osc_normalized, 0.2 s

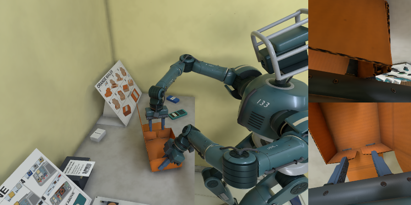R 514 -145 76, 1 5 -100, 100 10 2, 53. L 522 69 35, 63 8 -77, -10 99 2, 9. Base. Camera 600 656 742, -8 -84 -53, -99 10 -2

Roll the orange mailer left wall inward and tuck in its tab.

[0.000, 0.000, 0.000, 0.000, 0.000, 0.000, 0.01, 0.000, -0.001, -0.023, 0.000, 0.000, 0.000, 0.88, 0.000, 0.000, 0.000]
